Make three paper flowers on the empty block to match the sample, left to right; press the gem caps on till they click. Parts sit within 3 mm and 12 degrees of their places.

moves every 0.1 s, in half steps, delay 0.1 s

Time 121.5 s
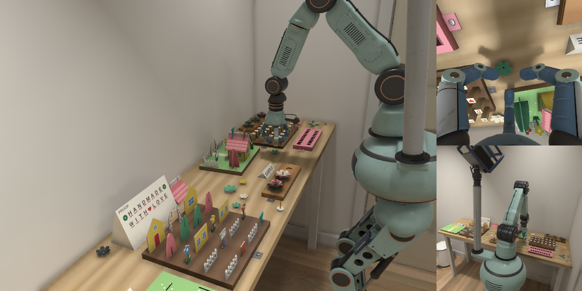C523 R556644576500600500408500462038t500474633i523513633m477514633e590503554

R500506514
hold
R500500500
hold
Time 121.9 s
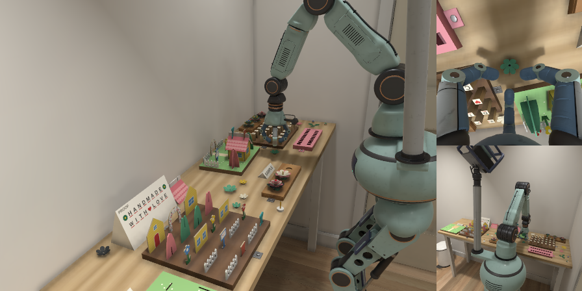C523 R556645579500600500406500465038t500474633i523513633m477514633e589505557

R500502500
R500510500
R500520498
R500530498
R500536500
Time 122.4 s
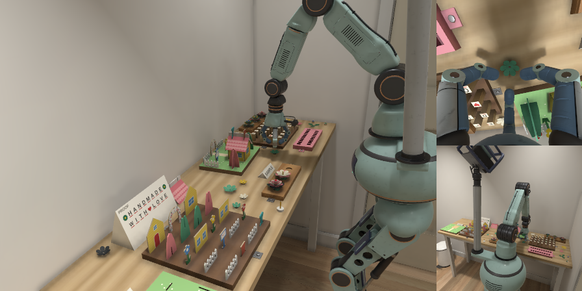C523 R556647578500600500406500465038t500474633i523513633m477514633e588506558

R500534500
R500524500
R500516500
R500512500t500506500i494497500m506497500
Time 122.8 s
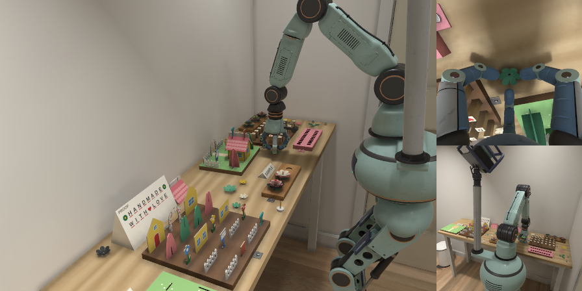C523 R556654578500600500406500465038t500474633i523513633m477514633e584511560

R500508500t500501499i498499499m502499499
R500504500t500502498i497498498m504498498
Rt500503500i495497500m505497500
Rt500509500i496498500m504498500
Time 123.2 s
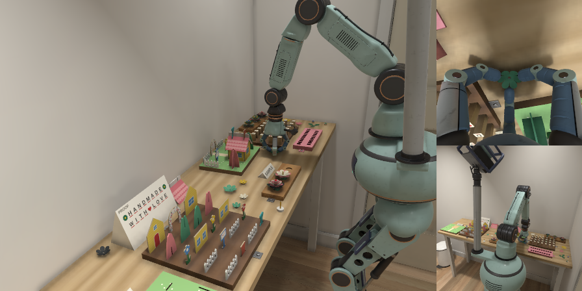C523 R556656578500600500406500465031t500476632i520512632m480512632e583512560

Rt500503501i497498501m504498501
Rt500499499i498499499m502499499
R500502500t500498498i498498498m502498498
R500494500
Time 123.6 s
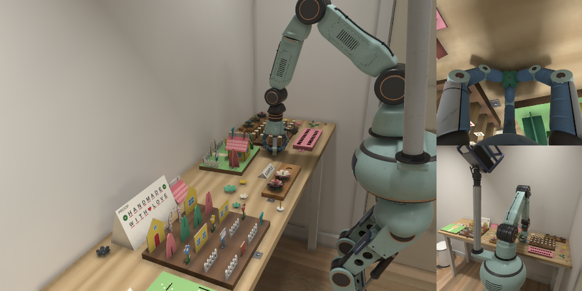C523 R556655578500600500406500465026t500479633i518511633m482511633e583512560

R501482496
R498472482500498500500
R495470462500496500500
R490466439500492500500
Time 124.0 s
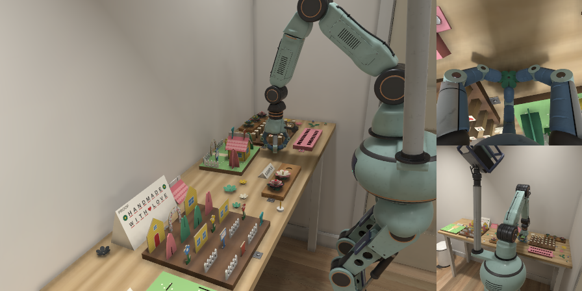C523 R556652577500600500406500465026t500478632i518510632m482510632e585509558

R488466421500490500500
R488466409500490500500
R487468403500490500500
R485472399498490500500
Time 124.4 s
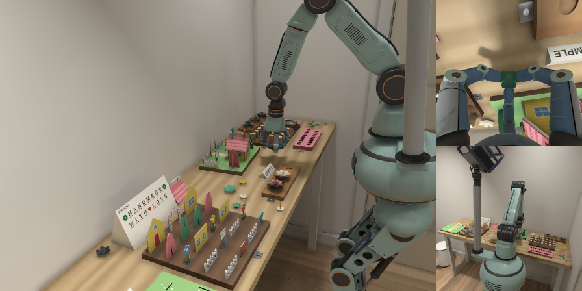C523 R553645561500600500409500459026t500478632i518510632m482510632e587502547

R485476397498490498500
R485482399498490498500
R485486401498490500500
R486494409498490500500
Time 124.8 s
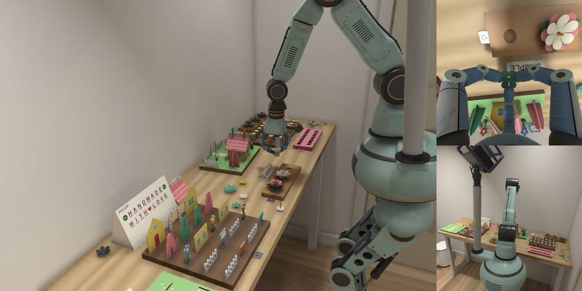C523 R550639539500600500412501452026t500478632i518510632m482510632e588498535

R490500421498492500500
R493502442
R493502463500496500500
R498502482
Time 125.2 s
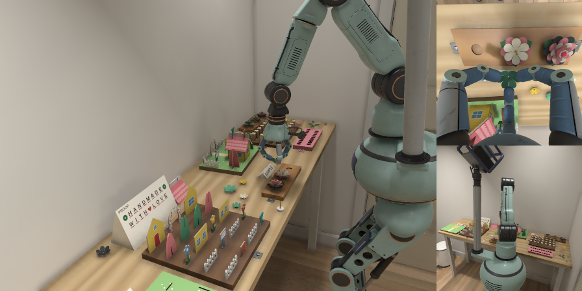C523 R547638522500600500415500447026t500478632i518510632m482510632e587498526

R499502494498500500500
hold
R500500502
R502500500
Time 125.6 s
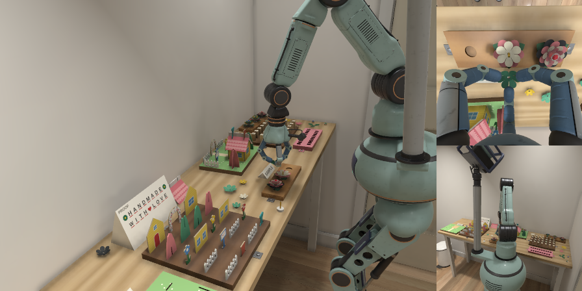C523 R547639519500600500416500446026t500478632i518510632m482510632e586499525

R511502494
R521506489
R525510487
R525516487
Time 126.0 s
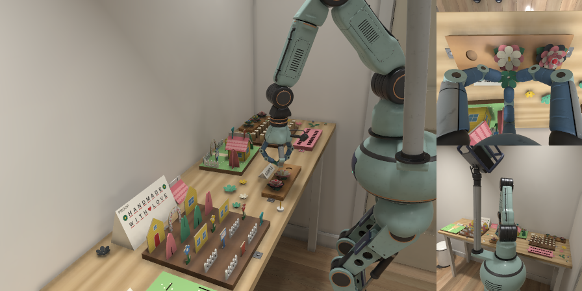C523 R549639518500600500415500447026t500478632i518510632m482510632e587498524

R517518492
R508518497
R500514500
R500514500
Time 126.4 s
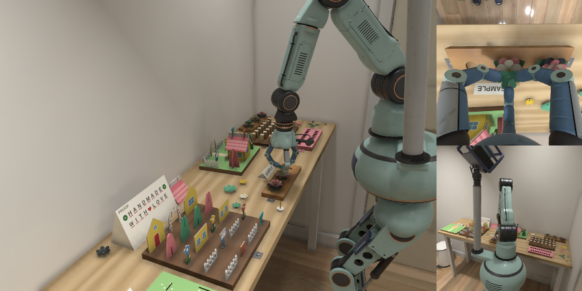C523 R553643516500600500416500446026t500478632i518510632m482510632e585500523

R500514500
R500512500
R500512500
R500512500
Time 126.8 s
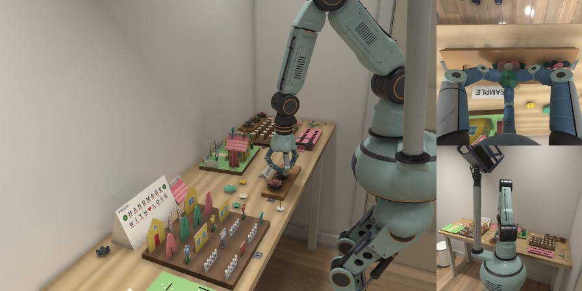C523 R553646516500600500415500447026t500478632i518510632m482510632e583501523

Ri499500500m501500500
R500500500t500499500i501501500m499501500
Rt500496500i503502500m497502500
hold
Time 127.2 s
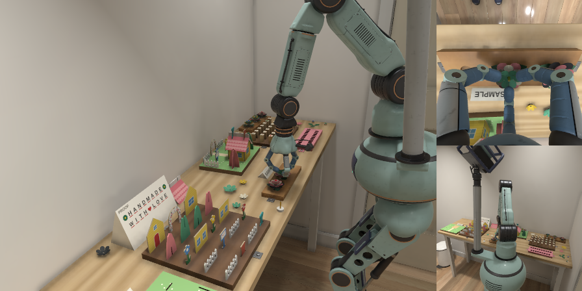C523 R553647516500600500416500446027t500478632i518510632m482510632e582503523

Rt500498500i503502500m497502500
hold
R500498500t500500501
R500488500
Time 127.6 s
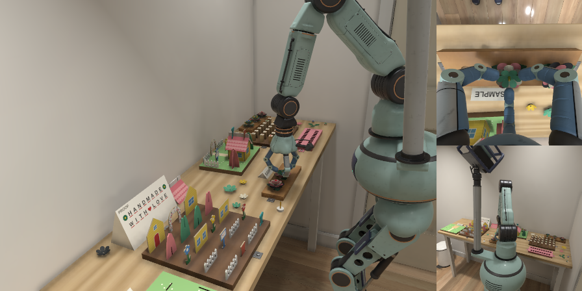C523 R553647516500600500416500446034t500474632i522512632m479512632e582502523

R498480500t500501500
R486478500500498500500t500503499i497499499m503498499
R470480500500496500500t500503500i498499500m502499500
R446484501500496500500t500502500i498499499m502499499
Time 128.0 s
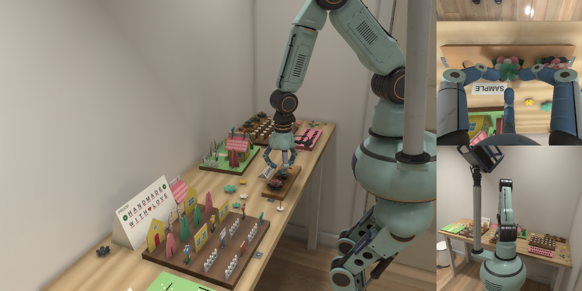C523 R551643516500600500416500446032t500476632i521512632m479512632e584500523

R424492502500496500500t500499501i501500501m500500501
R409502502500494500500t500501499i498499499m502499499
R401508501500494500500t500499500i500500501m500500501
R407510502500494500500t500501500
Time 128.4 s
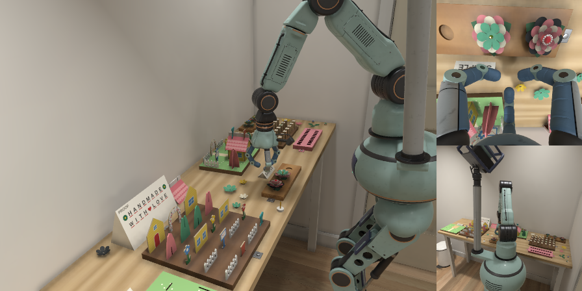C523 R531642517500600500419500442029t500477632i520511632m481511632e578507523

R424512502500494502500t500500501
R446510501
R466508500500498502500
R484504500
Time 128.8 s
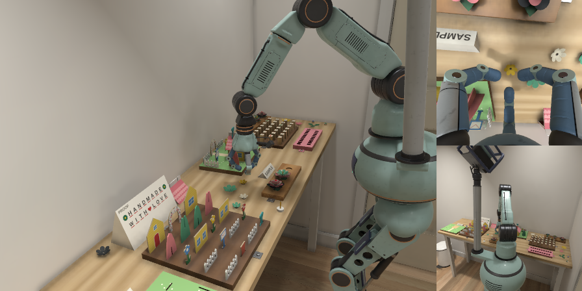C523 R519644517500600500420500440030t500477633i520511633m480511633e572512523

hold
hold
R500500500
R498502500
R500510500
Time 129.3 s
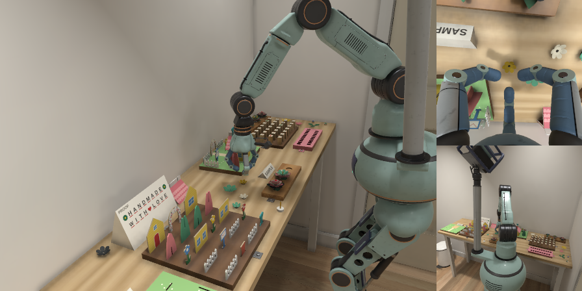C523 R517645517500600500420500439030t500477633i520511633m480511633e571514523

R500520500
R500532502
R500538502
R500532500
